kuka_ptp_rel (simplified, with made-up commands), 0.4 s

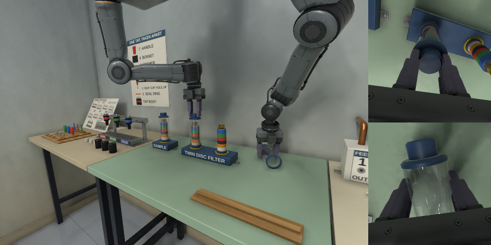R joints 30 26 -69 55 -35 -28 -118, 449 -212 822, 16 8 -98, 46 -89 0, 57. L joints 6 12 -54 99 76 -103 165, 337 94 1004, 0 0 -100, 12 -99 0, 33. Torso joints 701. Base. Camera -367 -381 1130, 78 60 -19, 60 -80 -4

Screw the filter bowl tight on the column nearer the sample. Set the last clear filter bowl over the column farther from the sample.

R: PTP_REL {A1 -0.20, A2 1.72, A3 0.67, A4 3.35, A5 -1.30, A6 -0.88, A7 1.19}
R: GRIP(47.2)
L: PTP_REL {A1 -2.40, A2 -0.80, A3 3.41, A4 1.12, A5 -7.93, A6 1.27, A7 -6.84}
L: GRIP(0.0)
